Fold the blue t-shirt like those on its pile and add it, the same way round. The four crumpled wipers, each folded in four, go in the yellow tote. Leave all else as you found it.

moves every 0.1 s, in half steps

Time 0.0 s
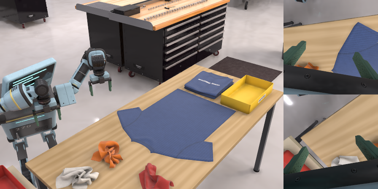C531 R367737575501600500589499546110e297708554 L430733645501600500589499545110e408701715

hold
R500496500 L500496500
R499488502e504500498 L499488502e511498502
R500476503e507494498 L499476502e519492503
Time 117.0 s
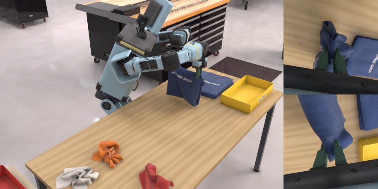C531 R590729689500600500567500574016e536676634 L552729723500600500567500574012e577689793

R486444482e490486494 L488446487e484442488
R489454485e483478493 L489454488e485446490
R492468491500498500500 L492466491
R497482495 L497482495
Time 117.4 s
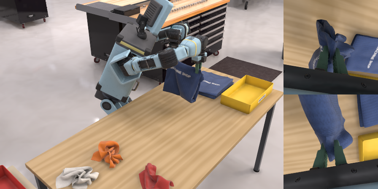C531 R588719686500600500567500574016e532671632 L550719720500600500567500574012e574679791

R500498497
hold
hold
hold
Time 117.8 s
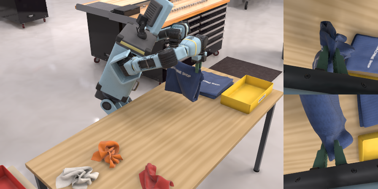C531 R588719685500600500567500575016e532671632 L550719720499600500567500574012e573679791

hold
hold
hold
hold
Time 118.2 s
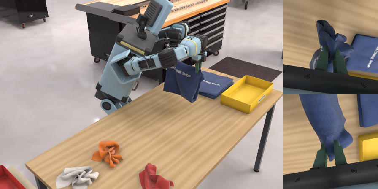C531 R588719685500600500567500575016e532671632 L550719720500600500567500574012e574679791

hold
hold
hold
hold
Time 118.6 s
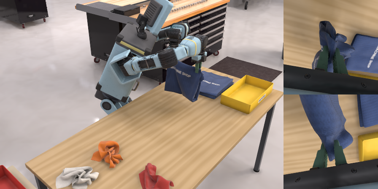C531 R588719685500600500567500575016e532671632 L550719720500600500567500574012e574679791

hold
hold
hold
hold
